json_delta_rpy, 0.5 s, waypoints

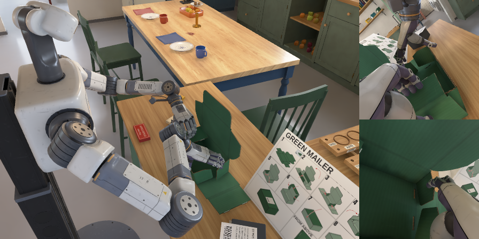R 489 -117 844, 0 0 -100, 96 -28 0, 96, tips -17 -8 116, 21 129 107, 7 140 104, -12 131 105, -31 125 83. L 498 70 862, 2 -32 -95, -4 95 -32, 50, tips 15 -14 125, 21 -79 125, 4 -79 125, -12 -80 122, -27 -82 109. Base. Camera 123 -854 1700, 29 74 -60, 93 -38 -2

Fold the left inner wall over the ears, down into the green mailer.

{"right": {"position": {"x": -1.1, "y": -0.7, "z": -4.8}, "rotation": {"roll": 0.3, "pitch": 1.6, "yaw": 0.1}, "thumb": {"thumb_x": 21.7, "thumb_y": 3.2, "thumb_z": 6.6}, "index": {"index_x": 0.0, "index_y": 0.4, "index_z": -0.8}, "middle": {"middle_x": -0.1, "middle_y": -5.9, "middle_z": 4.5}, "ring": {"ring_x": 0.0, "ring_y": -0.1, "ring_z": 0.1}, "little": {"little_x": 0.3, "little_y": 0.1, "little_z": -0.1}}, "left": {"position": {"x": 0.9, "y": -0.6, "z": -0.8}, "grip": 0.49, "thumb": {"thumb_x": -0.9, "thumb_y": -2.3, "thumb_z": -0.7}, "index": {"index_x": 0.0, "index_y": 0.9, "index_z": -0.8}, "middle": {"middle_x": 0.2, "middle_y": 0.1, "middle_z": 0.3}, "ring": {"ring_x": 0.0, "ring_y": -0.2, "ring_z": 0.0}, "little": {"little_x": 0.0, "little_y": -0.2, "little_z": 0.0}}, "base": {"forward": 0.0, "left": 0.2, "turn_left": 0.0}}
